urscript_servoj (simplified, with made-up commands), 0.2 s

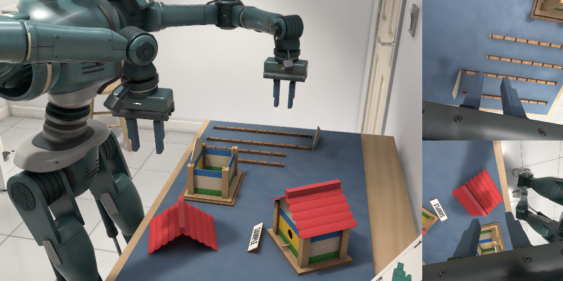R joints 131 56 -125 126 -68 74 -39, 354 -208 1083, -2 9 -100, -99 -17 0, 40. L joints 85 49 -83 90 -93 93 -44, 505 270 1023, -1 0 -100, -100 -9 1, 27. Torso joints 456. Base. Camera 813 -945 1513, -36 82 -44, 92 39 -1
right: servoj([2.2831, 0.9774, -2.1766, 2.2002, -1.1944, 1.2925, -0.6846])
right: rq_move(161)
left: servoj([1.4890, 0.8590, -1.4552, 1.5792, -1.6205, 1.6304, -0.7648])
left: rq_move(192)
set_torso([0.456])
set_base([0.000, 0.000, 0.0000])

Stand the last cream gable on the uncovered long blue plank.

left: servoj([1.4951, 0.8584, -1.4625, 1.4082, -1.6327, 1.6129, -0.9506])
set_base([0.000, 0.000, 0.0001])
